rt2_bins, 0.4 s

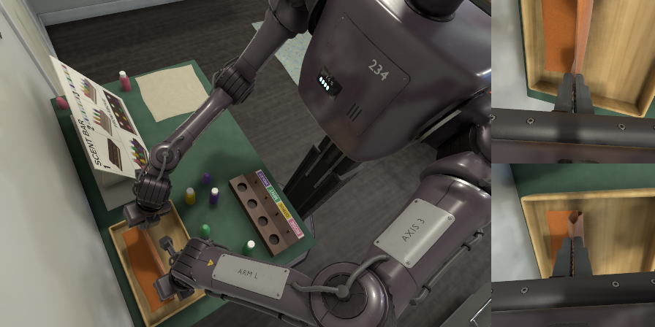R 568 -89 78, 30 1 -96, -96 -2 -30, 2. L 564 110 76, 29 0 -96, -96 -2 -29, 2. Base. Camera 533 198 909, -36 -35 -87, -85 50 15

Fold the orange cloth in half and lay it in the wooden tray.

0 98 127 101 128 128 128 255 98 127 101 128 128 128 250 128 128 128
